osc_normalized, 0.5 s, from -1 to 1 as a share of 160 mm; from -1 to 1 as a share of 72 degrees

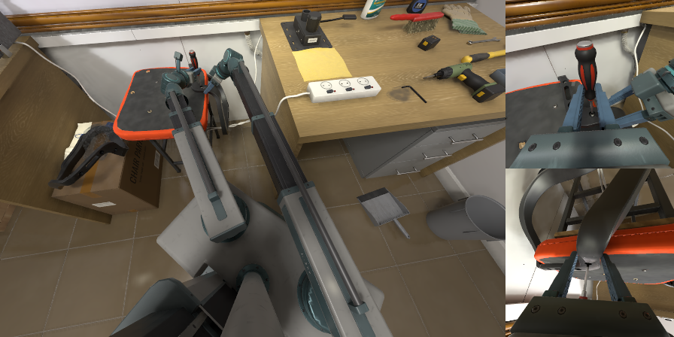R 507 692 592, -21 63 -75, -94 -35 -4, 47. L 493 727 686, 85 40 -35, 43 -90 0, 20. Camera 11 39 1211, 36 27 -89, 59 -81 0

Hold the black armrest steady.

[0.000, 0.000, 0.000, 0.000, 0.000, 0.000, 0.05, -0.003, 0.002, 0.004, 0.002, -0.003, -0.485, 1.00]
